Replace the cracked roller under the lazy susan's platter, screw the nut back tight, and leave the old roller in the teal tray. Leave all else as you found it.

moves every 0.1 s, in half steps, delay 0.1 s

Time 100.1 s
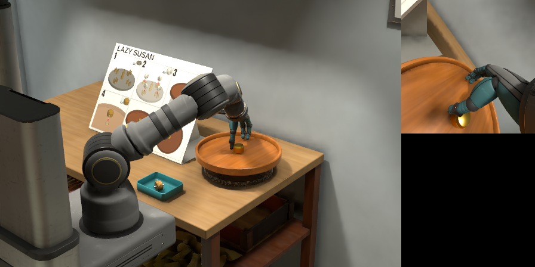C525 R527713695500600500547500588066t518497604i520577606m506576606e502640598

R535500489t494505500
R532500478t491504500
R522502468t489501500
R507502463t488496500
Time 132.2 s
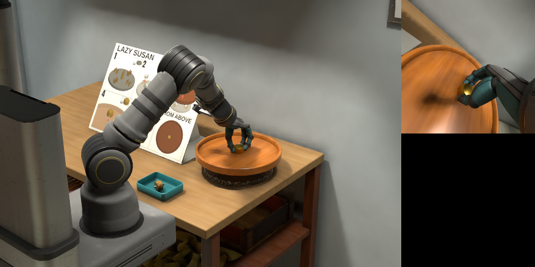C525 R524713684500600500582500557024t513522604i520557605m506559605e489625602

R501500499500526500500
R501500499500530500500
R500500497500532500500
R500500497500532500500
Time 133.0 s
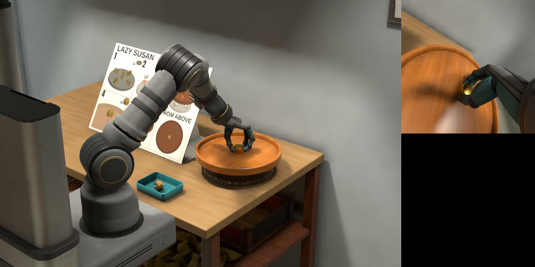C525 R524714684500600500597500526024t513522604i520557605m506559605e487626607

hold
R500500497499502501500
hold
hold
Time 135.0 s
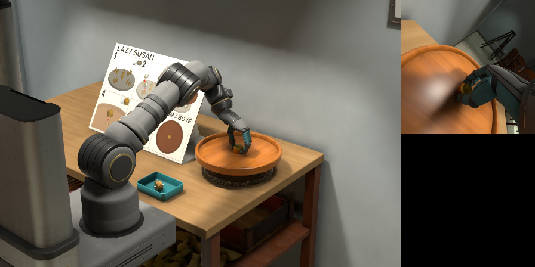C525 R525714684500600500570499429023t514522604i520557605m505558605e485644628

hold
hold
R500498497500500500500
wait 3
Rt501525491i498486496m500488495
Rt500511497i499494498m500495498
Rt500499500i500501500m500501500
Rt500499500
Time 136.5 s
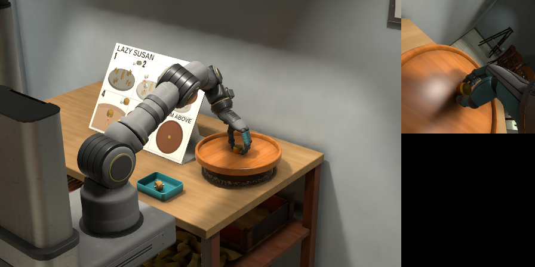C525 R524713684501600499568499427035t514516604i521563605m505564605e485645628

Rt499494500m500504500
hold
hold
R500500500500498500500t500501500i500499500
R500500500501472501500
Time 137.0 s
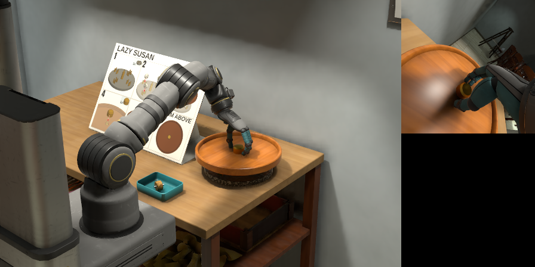C525 R524713684500600499568499427046t513510604i520569605m505568605e485645628

R500500500501440501500
R501498499501414501500
R500498497500404500500
R500498497500400500500
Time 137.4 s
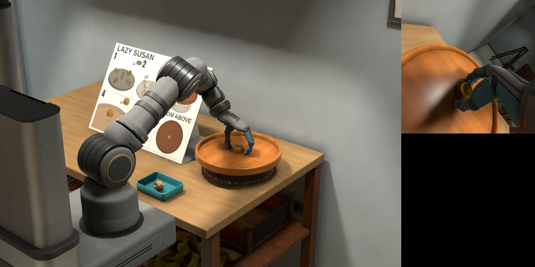C525 R524714684500600500589500455045t513510604i520568605m505568605e486638623

R500498497500400500500
R501498499500402500500
R500500500500402500500
R500500500500402500500
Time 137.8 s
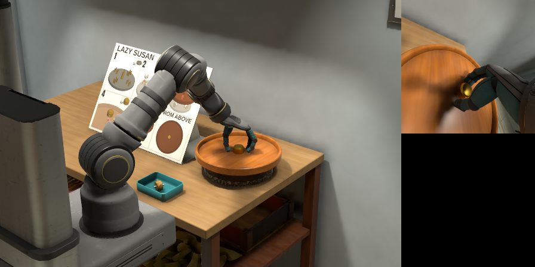C525 R524714684500600500599500514045t513510604i520568605m505568605e486628612

R500500497501402501500
R501498499501402501500
R501498499501404501500
R503498500501422501500
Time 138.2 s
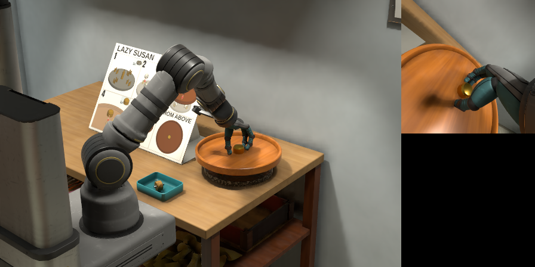C525 R524714683500600499569500572045t513510604i520568605m505568605e490625599

R504498501501446501500
R504498501501470501500
R503500500501482501500
hold
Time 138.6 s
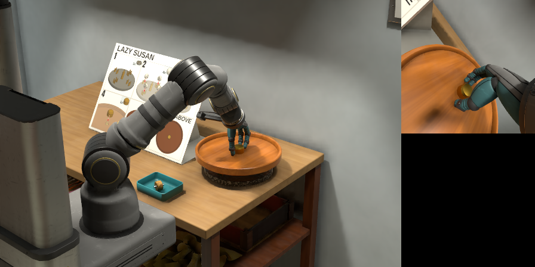C525 R524714683500600500549500587045t513510604i520568605m505568605e495629594

hold
hold
R500500500500480500500t500502500i500498500m501499500
R499500501500464500500t500504500
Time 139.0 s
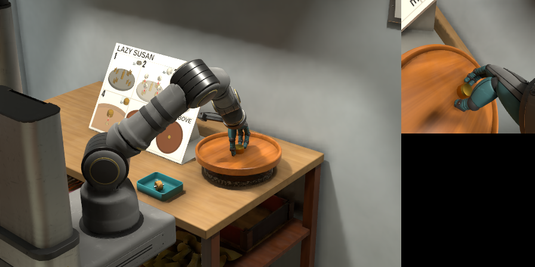C525 R524714683500600500547500588045t513511604i520568605m505568605e496630592

R500498500500466500500t500514498i499493499m500494499
R500498500500480500500t499504500i500496500m500496500
R500498500t499503500i500495500m500495500
Rt500501501i500496501m500496501
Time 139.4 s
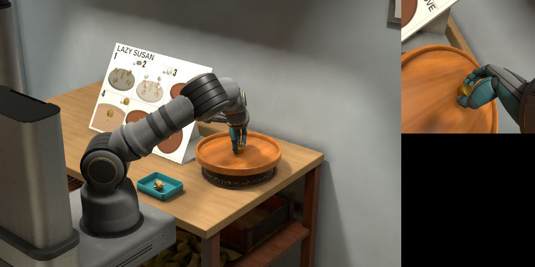C525 R524713683500600500531500595032t513518604i520562605m505564605e501636588

Ri500495500m500496500
Rt500503500i500495500m500495500
Rt500504500i500494500m500495500
Rt500507499i499496499m500497499
Rt502519495i499491497m500492497
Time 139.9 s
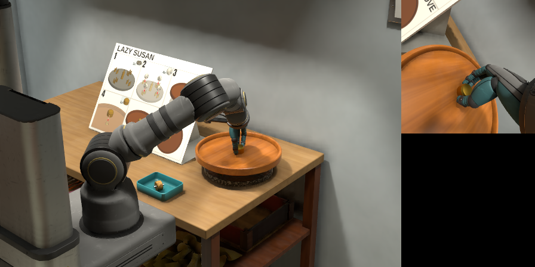C525 R524714684500600500530500595025t513521604i520557605m506559605e502636588

Rt503529489i498486495m499486494
Rt503530488i498485495m499485494
Rt503531488i498484495m499484494
R503498500500502500500
R501500501500506500500
R500500500500510500500t503530487
R500500500500516500500
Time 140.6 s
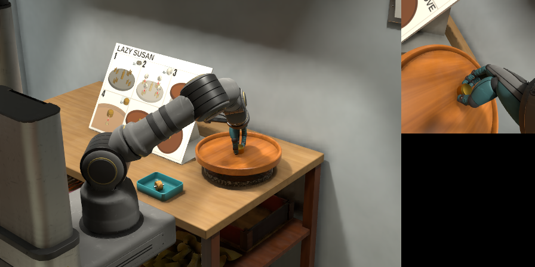C525 R524714684500600500532500595023t513521604i521556605m505558605e501635588

R500500500500528500500
R500500500500540500500
R500500500500552500500
R501500499500558500500
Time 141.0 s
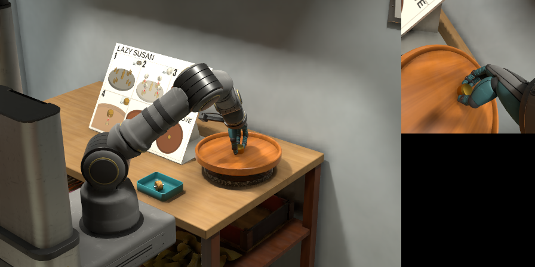C525 R524714684500600500545500589023t512522604i521556605m505559605e497630592

R501498499500560500500
R501498499500558500500t506530488
R501498499500542500500
hold
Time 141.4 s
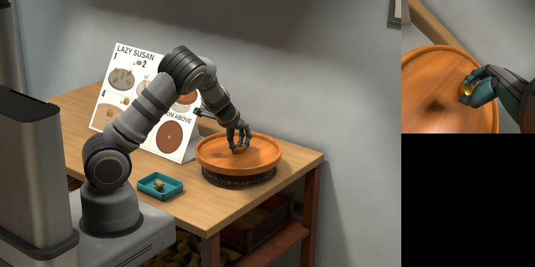C525 R524714684500600500572500569023t510522604i522556605m505559605e489624600

Rt509530487i496484494
hold
hold
R503500497500506500500
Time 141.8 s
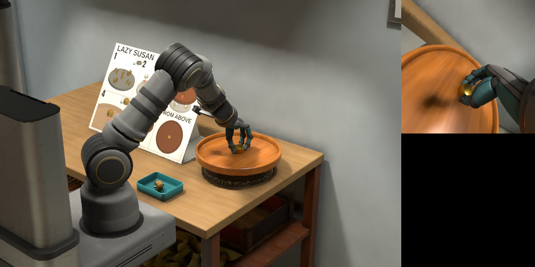C525 R524714684500600500578500562023t509522604i521556605m505559605e487624602

R503500497500516500500
R503500497500526500500t510530487
R503500497500532500500
R503498497500534500500
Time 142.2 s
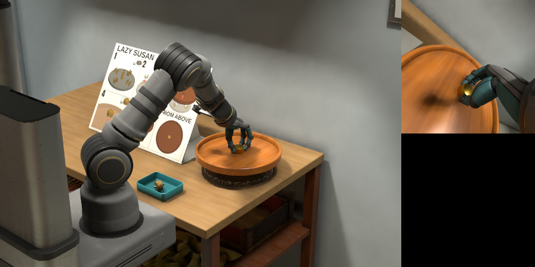C525 R524714684500600500584500555023t510522604i521556605m505559605e486624604

R503498497499534501500
R503500497499534501500t511530487i496483494m500483493
R501500496499534501500
R501500496500528500500
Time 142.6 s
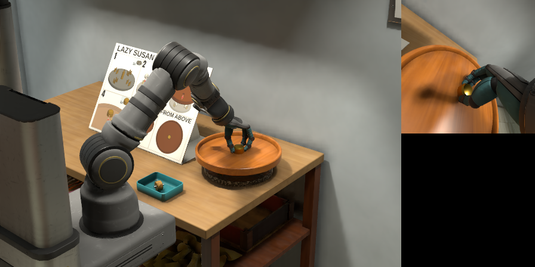C525 R524714684500600500592500540023t510522604i521556605m505559605e486624606

hold
Rt513531487
hold
hold
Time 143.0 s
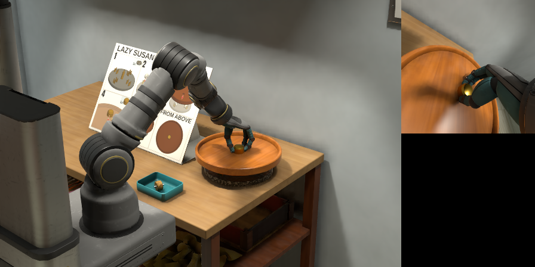C525 R524714684500600500596499529023t509522604i521556605m507559605e485625608

R501498499500500500500t515531486m498483493
hold
hold
Rt509529487
Rt498521491i497484494m499482492
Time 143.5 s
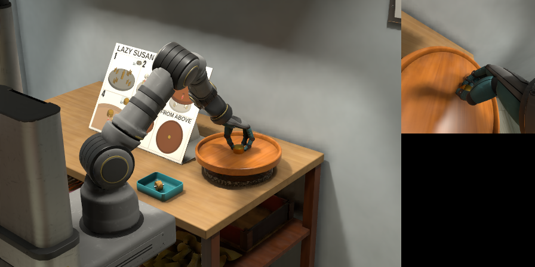C525 R524714685501600501595499530008t525534600i520553605m505558605e485625608

Rt491511495m500485494
Rt492505499i499487496m500487495
Rm500487495
Rt492500501i500492497m499491496
R493498493499498501500t492483507i500506500m500504500
